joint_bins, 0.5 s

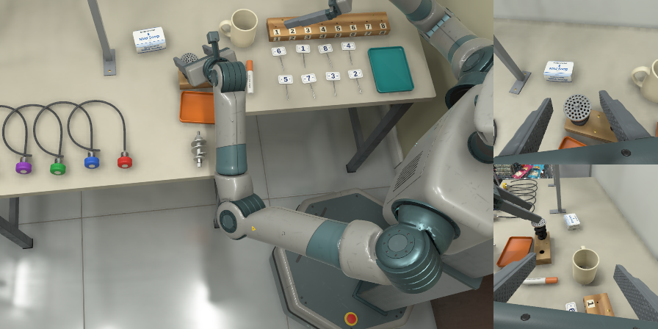R joints 18 46 2 135 -123 80 18, 587 -307 227, 74 37 -57, 39 -92 -9, 128. L joints 48 5 -41 98 -157 83 20, 751 -57 156, 63 -37 -68, -50 -87 0, 77. Torso joints 686. Camera 328 594 1376, 10 -35 -93, -86 -50 9

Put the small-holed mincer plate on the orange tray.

128 128 128 128 128 128 128 255 125 127 125 117 126 117 126 153 128
